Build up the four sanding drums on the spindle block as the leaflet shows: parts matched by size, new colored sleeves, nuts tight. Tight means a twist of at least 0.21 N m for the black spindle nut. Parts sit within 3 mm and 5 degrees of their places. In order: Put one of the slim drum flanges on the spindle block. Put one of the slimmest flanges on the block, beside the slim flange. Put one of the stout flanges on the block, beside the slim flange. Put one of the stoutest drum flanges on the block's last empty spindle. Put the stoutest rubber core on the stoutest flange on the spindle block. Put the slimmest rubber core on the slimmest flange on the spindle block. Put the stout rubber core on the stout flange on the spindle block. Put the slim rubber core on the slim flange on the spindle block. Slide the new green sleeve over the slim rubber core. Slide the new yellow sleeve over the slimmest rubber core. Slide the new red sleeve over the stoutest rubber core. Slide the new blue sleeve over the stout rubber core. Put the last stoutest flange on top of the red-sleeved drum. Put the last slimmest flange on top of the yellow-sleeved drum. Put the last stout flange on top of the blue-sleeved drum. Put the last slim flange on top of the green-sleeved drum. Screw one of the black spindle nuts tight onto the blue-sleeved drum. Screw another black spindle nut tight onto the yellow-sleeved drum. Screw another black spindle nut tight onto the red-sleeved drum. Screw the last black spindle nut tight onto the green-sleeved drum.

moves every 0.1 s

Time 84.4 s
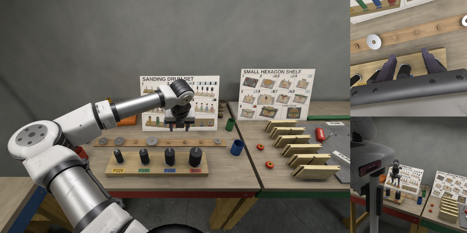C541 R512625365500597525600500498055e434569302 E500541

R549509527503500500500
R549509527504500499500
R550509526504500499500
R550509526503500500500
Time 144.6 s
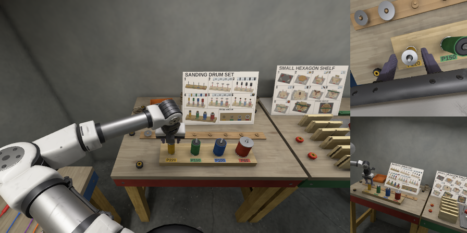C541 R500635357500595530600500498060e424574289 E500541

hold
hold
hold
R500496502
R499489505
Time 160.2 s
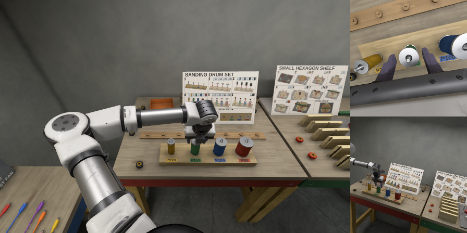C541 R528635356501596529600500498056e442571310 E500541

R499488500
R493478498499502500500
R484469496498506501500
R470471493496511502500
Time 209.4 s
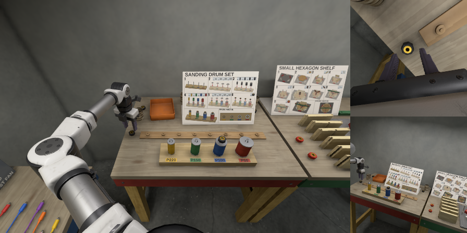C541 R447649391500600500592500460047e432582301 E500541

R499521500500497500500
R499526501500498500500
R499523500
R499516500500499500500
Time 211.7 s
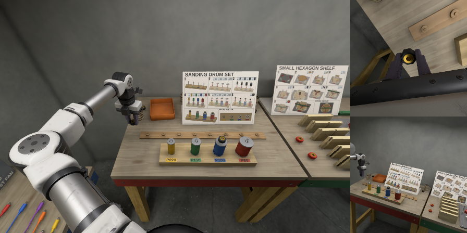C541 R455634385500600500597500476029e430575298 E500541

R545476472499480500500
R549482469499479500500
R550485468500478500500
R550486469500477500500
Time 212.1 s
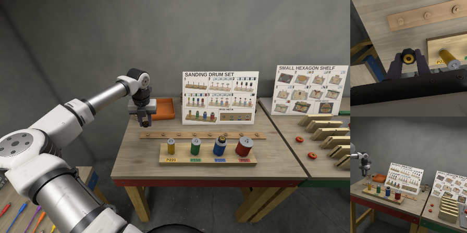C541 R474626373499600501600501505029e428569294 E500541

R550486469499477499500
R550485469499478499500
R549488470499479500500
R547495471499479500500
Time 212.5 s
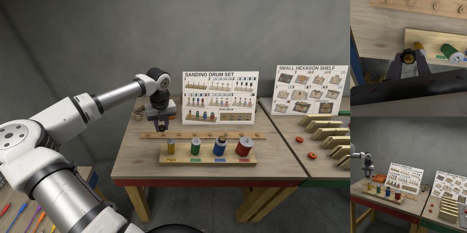C541 R493621361499600500594500535029e430563294 E500541

R537504477499483500500
R521514487500490499500
R508515495
R502510499
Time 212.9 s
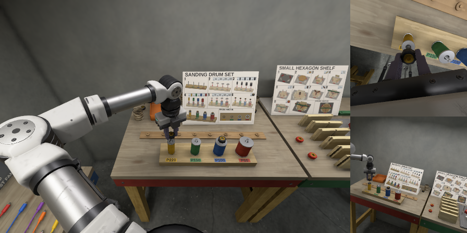C541 R501625355500600500589500546029e431562296 E500541

R500502500500500500500
hold
hold
R499503502
R498507503
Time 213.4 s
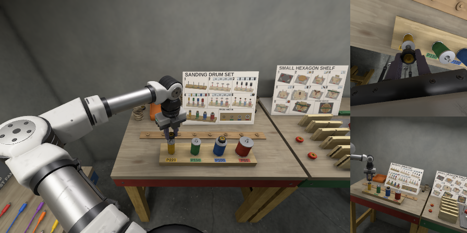C541 R501626356500600500589500546029e431562296 E500541

R498510502e499509502
R499510501
R500510500
R500510500
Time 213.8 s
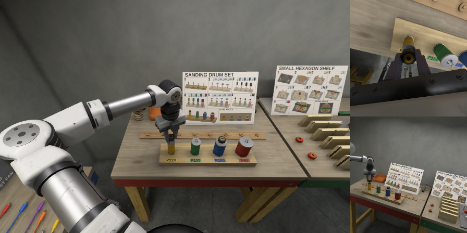C541 R500630356500600500589500546029e431566297 E500541

hold
hold
hold
R499501501500521500500
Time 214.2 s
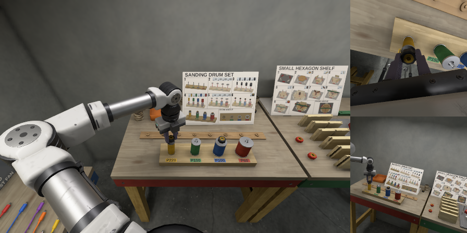C541 R500631356500600500589500546029e431566297 E500541

R499501501500542500500
R499501501500554500500
R499501501500556500500
R499501501500556500500
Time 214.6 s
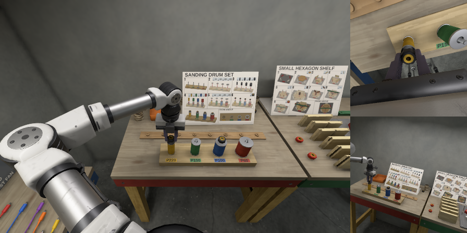C541 R500631356500600500599500484029e431569298 E500541

R499501501500556500500
R499501501500556500500
R499500501500556500500
R499500501500555499500
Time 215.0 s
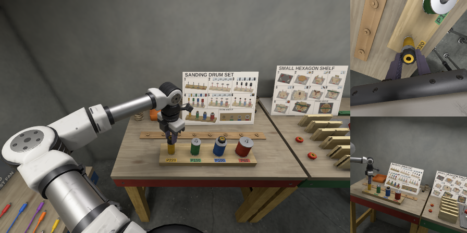C541 R500631356500600500560500420029e430571298 E500541

R499500501500555499500
R499500501500556500500
R499500501499556500500
R499500500499556500500
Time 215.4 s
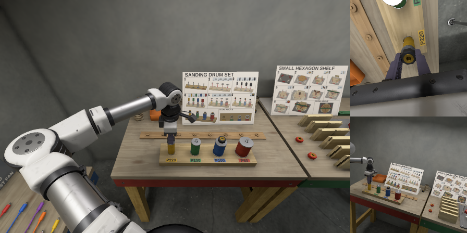C541 R500631356500600500497500400029e430573298 E500541

R499500500499555500500
R499500500499556500500
R499500500499556500500e500508501
R499500500499555500500
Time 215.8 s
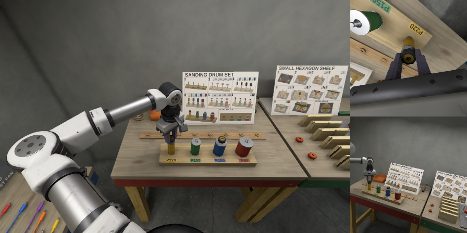C541 R500631356500600501422500437029e430575298 E500541

R499500500499555500500
R499500500499555500500
R499500500499556500500
R499500500499555500500
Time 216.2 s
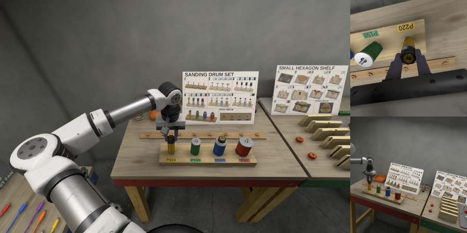C541 R500631356500600501400500508029e430577298 E500541

R499500500499552500500
R499500500499534500500
hold
hold
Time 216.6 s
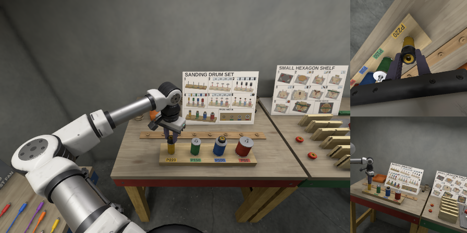C541 R500631356500600501416500554029e430578298 E500541

hold
R499500500499500500513
hold
hold
hold
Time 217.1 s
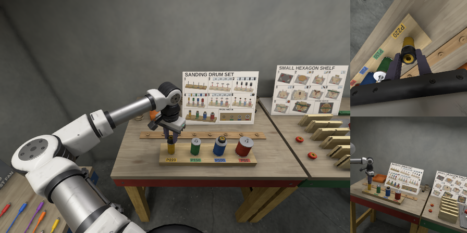C541 R500631356500600500416500555031e430578298 E500541

hold
R500500500500500500500
R500500500500488500500
R500500500500467501500
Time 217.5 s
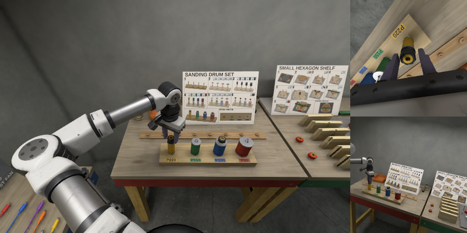C541 R500631356500600500414500550042e430578298 E500541

R500500500500451501500
R500500500500444500500e500499500
R500500500500443500500
R500500500500443500500
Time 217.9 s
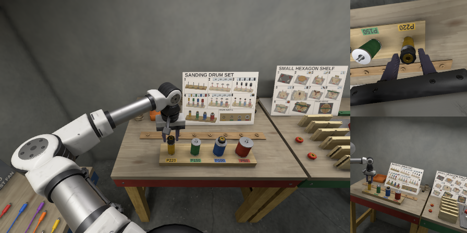C541 R500632356500600500402500481042e430578298 E500541

R500500500500444500500
R500499500500443500500
R500500500500443500500
R500500500500443501500
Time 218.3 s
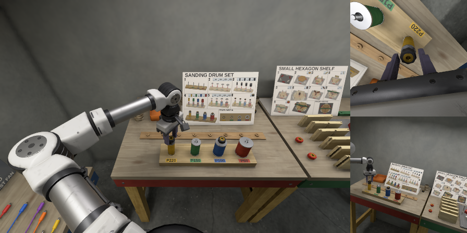C541 R500632356500600500444500417042e430575298 E500541

R500500500500443501500e501496500
R500500500500443500500
R500500500501444500500
R500499500501444500500
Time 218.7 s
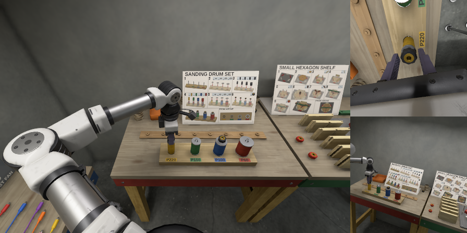C541 R500630356500600500519500402042e430572297 E500541

R501500500500443500500e500496500
R500500500500443500500
R500501500500443500500
R500500500500443501500
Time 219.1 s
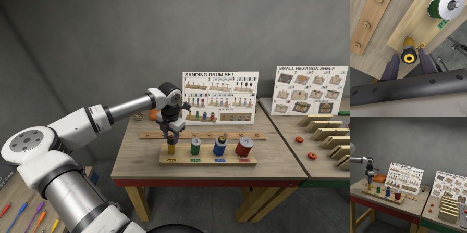C541 R500631356500600500583500444042e430570297 E500541

R500500500500443500500
R500500500500444500500e501496500
R500500500500443500500
R501500500500443500500
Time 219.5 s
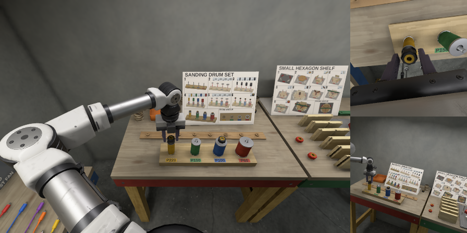C541 R500631356500600500600500509042e431568297 E500541

R500500500500443501500
R500500500500444501500
R500500500500443500500
R500500500500443500500e501493499
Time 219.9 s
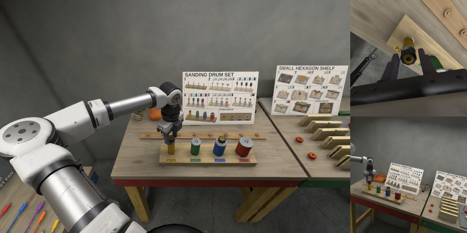C541 R500631356500600500564500577042e431563297 E500541

R499500500500443500500
R500500500500444501500
R500500500500455501500
R501499500500476500500
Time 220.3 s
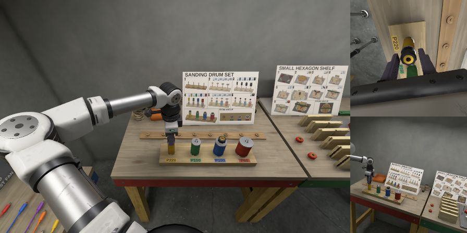C541 R500631356500600500492500600042e432560297 E500541

R500500500
R499500500500499500500
hold
hold
R500500500500501500460
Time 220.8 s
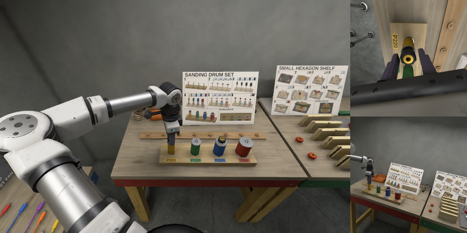C541 R500631356500600500479500598042e432559297 E500541

R500500500500500500460
R500500500500500500460
hold
R500500500500500500465
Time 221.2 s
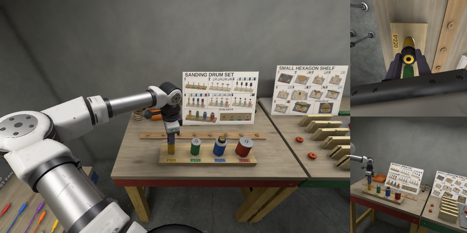C541 R500631356500600500479500598029e432559297 E500541

hold
R500500501500504500500
R500500501500522500500
R500500501500542500500
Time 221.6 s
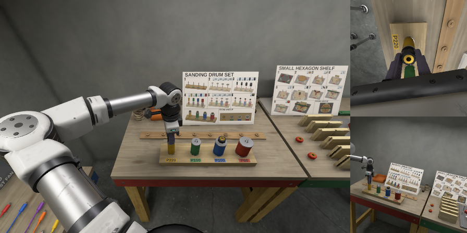C541 R500631356500600500489500599029e432560297 E500541

R500500500500554499500e497514501
R500500500500557499500
R500500500500557499500
R500500500500557499500
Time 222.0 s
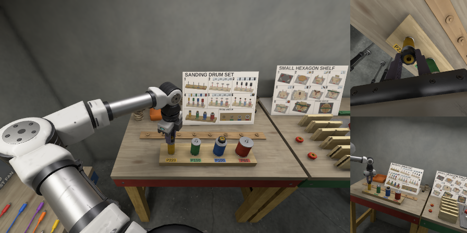C541 R500631356500600500553500585029e431564297 E500541

R500500500500557499500
R500500500499557499500
R500500500499557499500
R500499500499557499500
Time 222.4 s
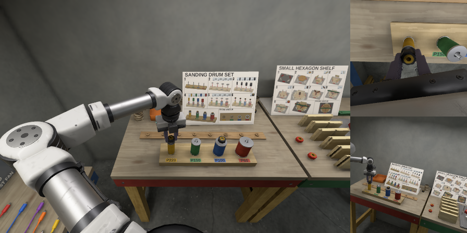C541 R500631356500600500597500522029e431567297 E500541

R499499499499557499500
R499499499499557499500
R499499499500557500500
R499499500500556500500
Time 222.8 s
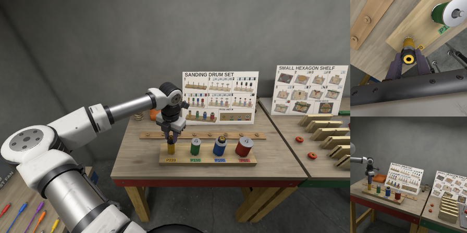C541 R500631356500600500585500447029e430570297 E500541

R499499500499556500500
R498499500499557500500
R498499500499557500500
R498499500499557500500
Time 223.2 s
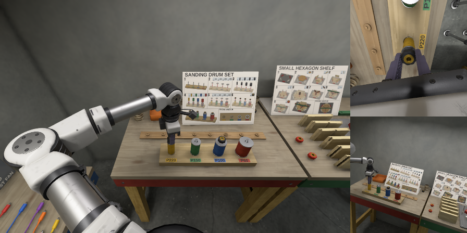C541 R500631356500600501513501401029e430573298 E500541

R498499500499557500500
R498499500499557500500e500508501
R498499501499556500500
R498499501499556500500
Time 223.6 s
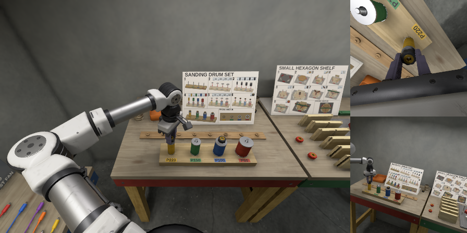C541 R500631356500600501439501421029e430575298 E500541

R498499501499557500500
R498499501499557500500
R498499501500557500500
R499499501500557500500
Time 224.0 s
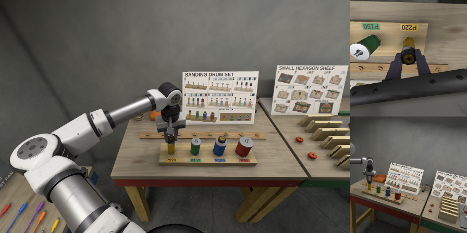C541 R500631356500600500403500478029e430577298 E500541

R499499502500557500500
R499499502500553500500
R499499502500535500500
hold
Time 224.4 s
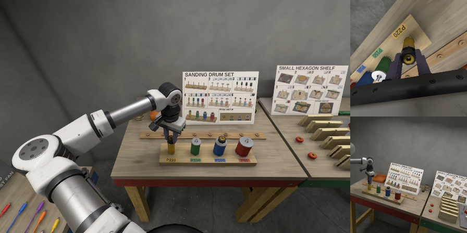C541 R500631356500600500415500553029e430578298 E500541

hold
hold
R499499501500499500513
hold
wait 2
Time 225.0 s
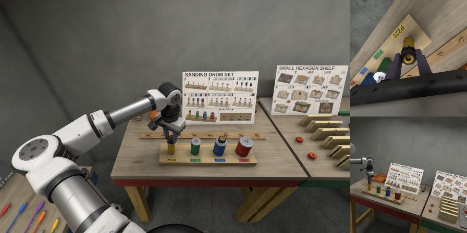C541 R500631356500600500416500555031e430578298 E500541

hold
R501500500500500500500
R501500500500488500500
R500500500500468500500
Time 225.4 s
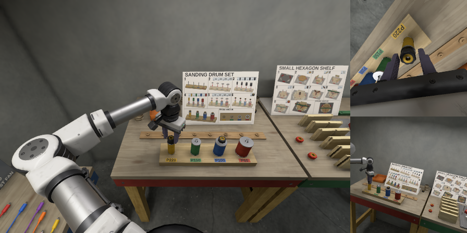C541 R500631356500600500414500550042e430578298 E500541

R500500500500451500500e500500500
R500500500500444500500
R500500500500443500500
R500500500500443501500
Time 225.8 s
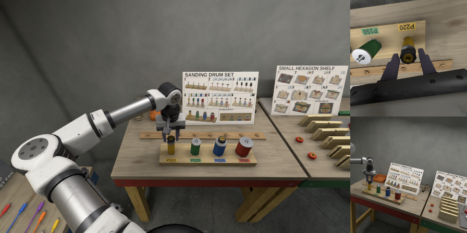C541 R500631356500600500402500481042e430577298 E500541

R500499500500443501500
R500499500500443500500
R500500500500443500500
R500500500500443500500e499500499
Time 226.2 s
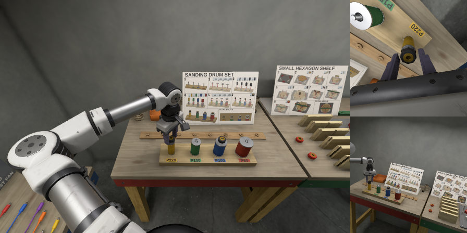C541 R500631356500600500444500417042e430575298 E500541

R500500500500444500500
R500500500500444500500
R500500500500443500500
R500500500500443501500
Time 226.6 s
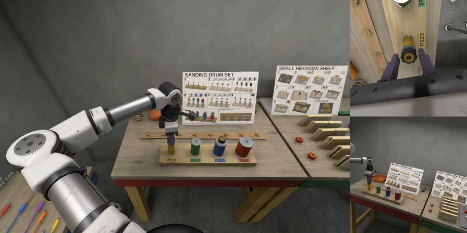C541 R500631356500600500519500402042e430573298 E500541

R500500500500443501500
R500500500500443500500
R500500500501443500500e499497498
R500500500501443500500
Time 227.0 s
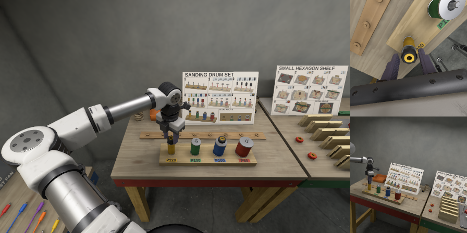C541 R500631356500600500583500444042e430571297 E500541

R501500500500444500500
R500500500500443500500
R500500500500443501500
R500500500500443501500
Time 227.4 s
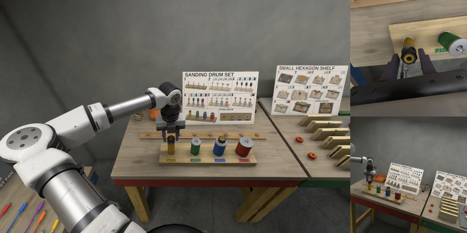C541 R500631356500600500600500510042e431568297 E500541

R500500500500444500500
R500500500500443500500e501493499
R500500500500443500500
R500500500500443500500
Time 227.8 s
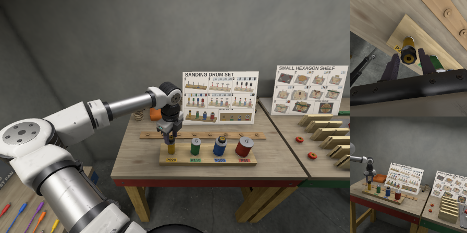C541 R500631356500600500556500583042e431564297 E500541

R500500500500443501500e502492500
R500500500500443501500
R500500500500455500500
R500500500500476500500
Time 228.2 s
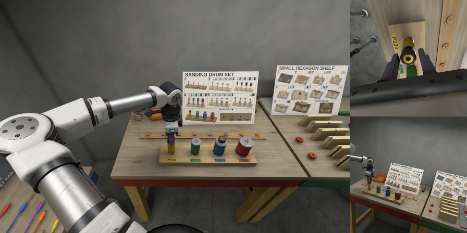C541 R500631356500600500491500600042e432560297 E500541

hold
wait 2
R500500500500500500460
R500500500500500500460
R500500500500500500460
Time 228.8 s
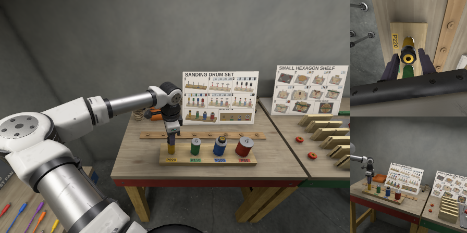C541 R500631356500600500479500598042e432560297 E500541

hold
hold
R500500500500500500469
R499500500500504500500
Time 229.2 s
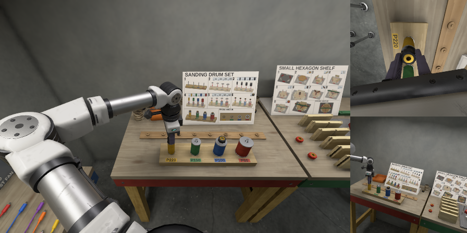C541 R500631356500600500479500598029e432560297 E500541

R499500500500522500500
R499500500500542500500
R500500500500554499500
R500500500500557499500
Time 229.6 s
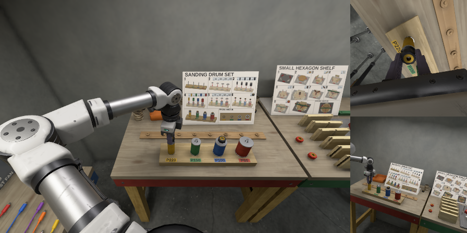C541 R500631356500600500535500594029e432562297 E500541

R500500500500557499500
R499499500500557499500
R499499500499557499500
R499499500499557499500
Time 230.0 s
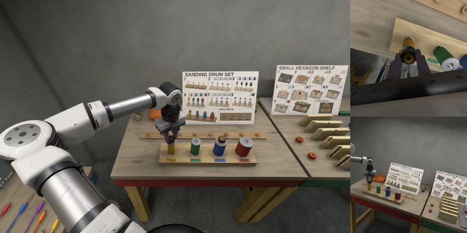C541 R500631356500600500587500550029e431566297 E500541

R499499500500556499500
R499499500500556500500
R499499500500557500500
R499499500500557500500
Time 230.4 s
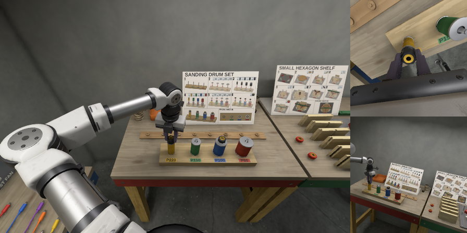C541 R500631356500600500597500474029e430569297 E500541

R499499500500557500500
R499499500499557500500e499510501
R499499500499557500500
R499499500499557500500
